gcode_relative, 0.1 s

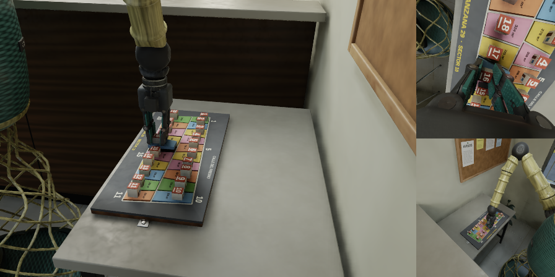R 539 -202 55, -1 0 -100, 92 -38 -1, 23. Base. Camera 457 -1090 541, 22 84 -49, 97 -24 1

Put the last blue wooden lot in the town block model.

G91 G1 X0.0 Y0.0 Z0.0 A0.0 B0.0 C0.0 S0.3
